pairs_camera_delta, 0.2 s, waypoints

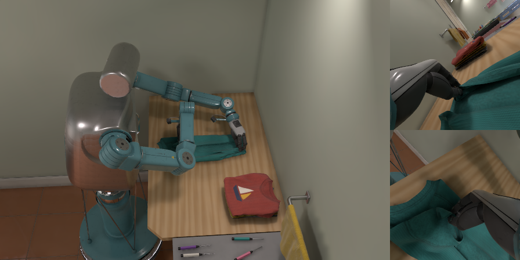R -65 64 1943, 2 96 29, -16 -28 95, 0, tips 16 42 123, 22 56 125, 4 54 123. L 218 89 1925, 14 94 31, -43 -22 87, 0, tips 15 -37 125, 19 -53 126, 3 -50 126. Base. Camera 2220, 2 -71 -71

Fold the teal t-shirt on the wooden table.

R: rotation rx=+0.4 ry=+0.1 rz=-0.2 grip=+1 thumb thumb_x=+1 thumb_y=+12 thumb_z=-5 index index_x=-1 index_y=-10 index_z=-4 middle middle_x=+0 middle_y=+0 middle_z=+0 | L: position x=+4 y=-4 z=-16 rotation rx=+0.5 ry=+0.1 rz=-0.2 thumb thumb_x=+2 thumb_y=-21 thumb_z=-8 index index_x=+1 index_y=+15 index_z=-6 middle middle_x=+2 middle_y=+8 middle_z=-4 | base forward=+0 left=+0 turn_left=+0.0
